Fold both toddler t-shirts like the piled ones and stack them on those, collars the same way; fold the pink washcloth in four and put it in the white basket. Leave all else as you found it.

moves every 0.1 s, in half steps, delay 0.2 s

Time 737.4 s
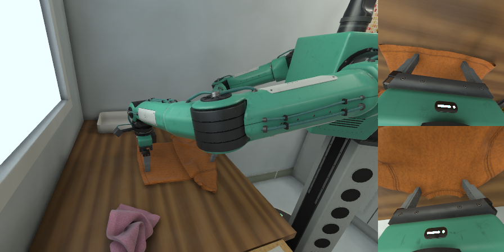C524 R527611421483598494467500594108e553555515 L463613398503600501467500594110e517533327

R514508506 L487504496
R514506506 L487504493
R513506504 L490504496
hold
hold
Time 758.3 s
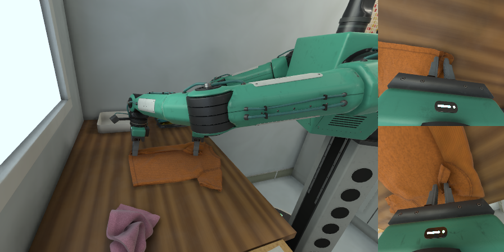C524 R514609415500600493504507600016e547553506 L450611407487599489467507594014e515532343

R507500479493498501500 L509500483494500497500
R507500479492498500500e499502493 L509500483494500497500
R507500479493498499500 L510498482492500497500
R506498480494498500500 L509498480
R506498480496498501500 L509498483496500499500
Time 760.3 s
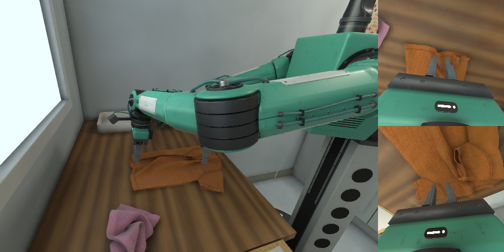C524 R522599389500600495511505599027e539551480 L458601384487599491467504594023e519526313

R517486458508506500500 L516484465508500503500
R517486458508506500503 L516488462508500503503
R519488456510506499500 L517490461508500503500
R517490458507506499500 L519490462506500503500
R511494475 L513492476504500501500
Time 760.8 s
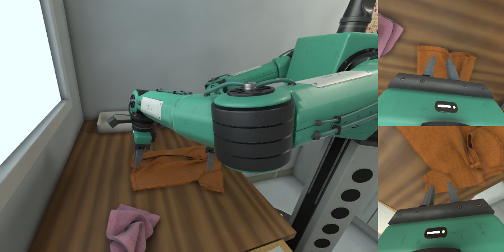C524 R526596376501600505517495598033e537548465 L462597373483599500467495594029e525524299

hold
R501498504500500500500
hold
R503500500 L503500500
R504504496 L506504492
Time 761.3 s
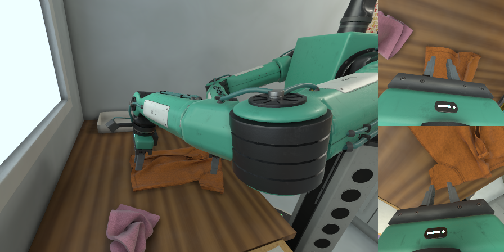C524 R527595373502600507519493598033e538547461 L464596370483599502467493594029e527524295

R507508493 L507510484
R509512492499500501500 L506514480
R510516490496500501500 L507518479
R509520489 L509520477
R509522489497500500500 L509522480
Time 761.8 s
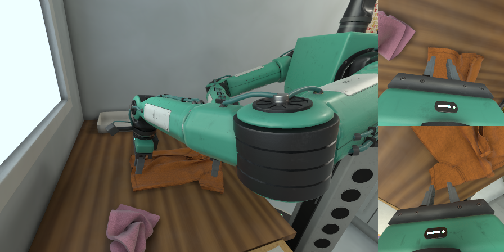C524 R528598371501600505519494598033e538549460 L465600366483599502467493594029e529525292

R509522492496500501500 L506522483499500501500
R506524494496500501500 L506524486
R504524499 L504522490e499508504
R504524499 L501522496e497504506
R503522500499500501500 L501520499500500500500
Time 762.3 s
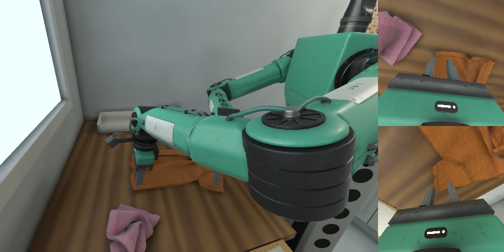C524 R530604368501600503519497598033e540553459 L466606362483598501467493594029e531528290

R503520500 L503518500
R501518501 L501514501
R503516500 L501512501
R501508501
L503500500
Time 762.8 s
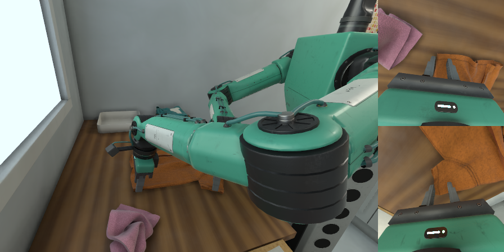C524 R530610368500600502519498598033e542555459 L466611361483599501467493594029e531529291

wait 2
L501498501
R501500501 L501500501
R501504501 L501502501
L501504501
R504504501 L501504501
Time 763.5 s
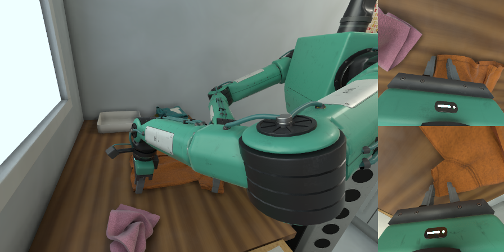C524 R530611368500600502519498598033e542556459 L466612361483599501467493594029e531530291

R501504501 L501504501
R501504501 L501504501
hold
R501504501500500500493 L500504500500500500495
hold
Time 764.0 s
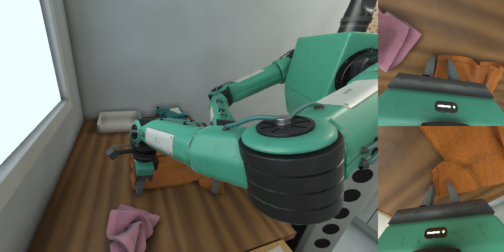C524 R530612368500600502519498598033e542556459 L466613361483598501467493594029e531530291

L500504503
hold
R503504503500500500495 L500504503500500500493
L500502503
R503504503501500499494 L501502501500500500496
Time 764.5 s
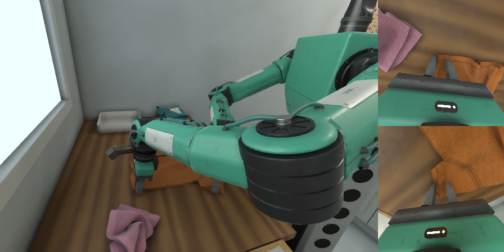C524 R530612368500600502519498598022e542556459 L466613361483599501467494594018e531530292

hold
R503504503500500500494 L503504500500498500496
hold
R503504503500500500496 L503504500499500501497
hold
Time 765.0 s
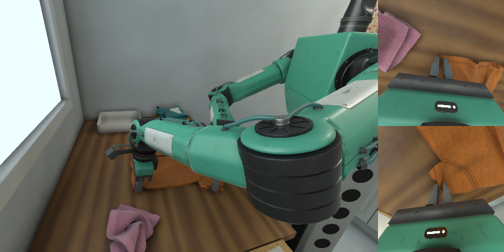C524 R530612368500600502519498598011e542556459 L465613361483599501466493594010e531530292

R501504501
hold
hold
hold
L501506499
hold
hold
L501504499
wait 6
L503506500
hold
hold
L501504499
hold
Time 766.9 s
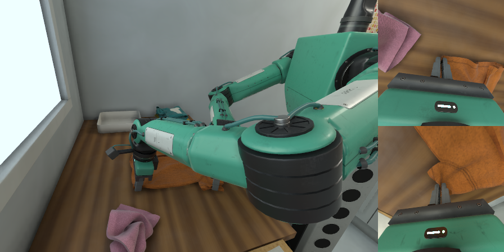C524 R530612368500600502519498598005e542556459 L465613362482598501467493594005e531530292

hold
hold
hold
hold
L503506500
hold
hold
L501504499
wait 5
L503506500
hold
L503504500500500500495
hold
hold
L503506497
hold
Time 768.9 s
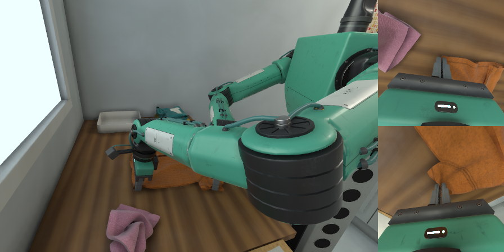C524 R530612368500600502519498598005e542556459 L465613361482598501467493594003e531530292

hold
L503504500
hold
L503506500
L503506500499500499500
hold
hold
L503504500
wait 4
L501506499
hold
L504504499
hold
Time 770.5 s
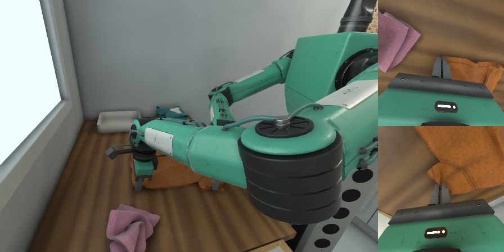C524 R530612368500600502519498598005e542556459 L465613361483599501467493594003e531530292

hold
R503504500499498499500 L503504497
R506502497497498500500 L504502493
R509500494494498500500 L506502492
R511500492494498500500 L507500490
R511498492493498501500 L507498490
R511496492493496501500 L506498492
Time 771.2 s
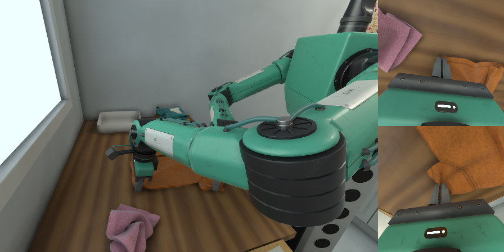C524 R531612367500600500517500599005e542557459 L466613360483599501467493594003e532530290

R510496493494496500500 L504496493
R506496494 L506496494
R504498496497500500500
R503498500 L501498499
hold
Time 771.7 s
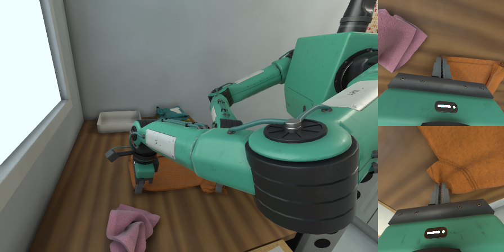C524 R532611365500600495515505599005e543558460 L467612358483599501467493594003e533530289

hold
hold
R501492504500496500500 L503494503
R501484507499494501500 L503490503497500500500
R499478510499492501500 L501488504496500499500
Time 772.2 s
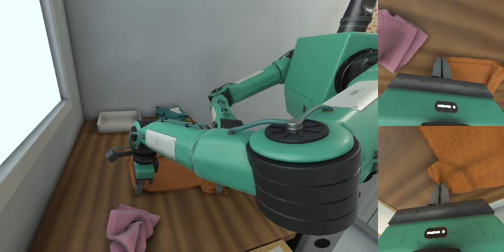C524 R532610365500600495513505599005e542558460 L467612358483599501467494594003e533530289

R498478513500490500495 L501488507494500497500
R496476516500488500500 L501486507494500497500
R496474518499488501500 L501486507493500499500
R496474521499488501500 L500488508493500499500
R494476525499488499500 L500488508493500499500
